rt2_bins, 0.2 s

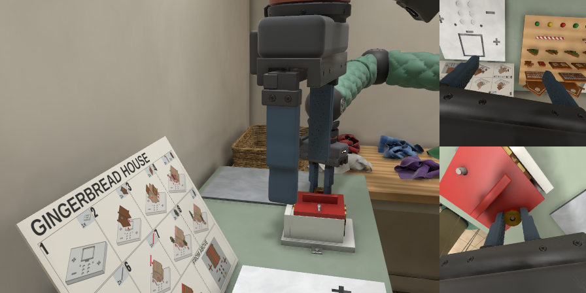R 625 21 96, 0 0 -100, 93 -36 0, 27. L 519 631 347, 0 0 -100, 0 100 0, 110. Base. Camera 436 969 453, 42 -87 -25, -90 -43 -2

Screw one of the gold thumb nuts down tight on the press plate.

0 128 128 128 129 127 47 213 128 128 128 128 128 128 0 128 128 128
